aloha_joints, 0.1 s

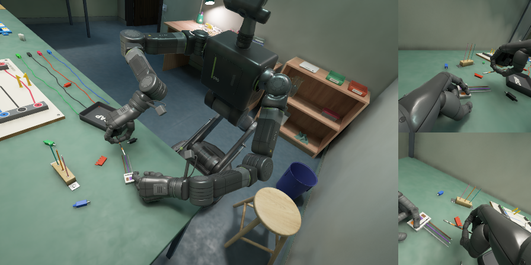R joints 97 19 -91 91 -138 80 -87, 620 -23 64, 16 10 -98, 96 -24 13, 0, tips 16 40 106, 19 53 108, 7 45 62, -10 43 56, -22 42 51. L joints 49 25 -24 75 85 -61 4, 615 102 13, -17 -77 -62, -94 31 -12, 4, tips 17 -30 123, 24 -60 124, 5 -37 71, -9 -35 64, -20 -36 60. Torso joints 177. Base. Camera 859 400 597, -65 -37 -66, -66 71 24
[0.862, 0.440, -0.414, 1.308, 1.483, -1.058, 0.074, 0.04, 0.017, -0.030, 0.123, 0.024, -0.060, 0.124, 0.005, -0.037, 0.071, -0.009, -0.035, 0.064, -0.020, -0.036, 0.060, 1.687, 0.338, -1.585, 1.597, -2.404, 1.397, -1.517, 0.00, 0.016, 0.040, 0.106, 0.019, 0.053, 0.108, 0.007, 0.045, 0.062, -0.010, 0.043, 0.056, -0.022, 0.042, 0.051, 0.177, 0.000, 0.000, 0.000]

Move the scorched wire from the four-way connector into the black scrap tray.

[0.850, 0.448, -0.424, 1.339, 1.444, -1.041, 0.129, 0.04, 0.013, -0.029, 0.124, 0.022, -0.058, 0.124, 0.005, -0.036, 0.071, -0.009, -0.035, 0.064, -0.020, -0.036, 0.060, 1.718, 0.485, -1.568, 1.652, -2.307, 1.318, -1.692, 0.00, 0.018, 0.049, 0.101, 0.021, 0.043, 0.101, 0.007, 0.045, 0.062, -0.010, 0.044, 0.055, -0.021, 0.042, 0.051, 0.177, 0.000, 0.000, 0.000]
